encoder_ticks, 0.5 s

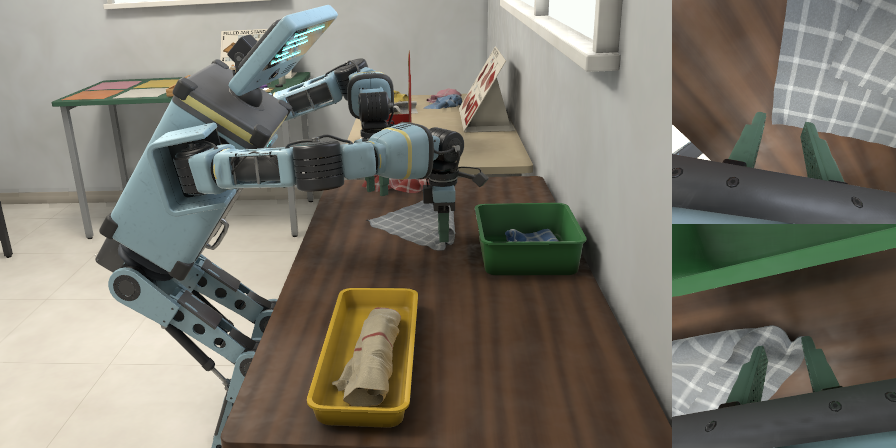R joints 135 32 -101 74 100 -87 40, 631 -224 34, 0 1 -100, 2 -100 -1, 38. L joints 144 4 -97 88 109 -85 127, 473 -55 89, 1 0 -100, 70 -72 0, 40. Torso joints 273. Base. Camera 582 -1757 645, -12 93 -35, 99 11 -6
3584,2414,900,2893,3181,1063,2505,38,3687,2093,943,3054,3284,1080,3491,40,273,0,0,2048

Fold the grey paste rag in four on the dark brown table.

3594,2416,926,2898,3181,1032,2340,38,3659,2052,929,3022,3262,1100,3504,40,273,0,0,2048
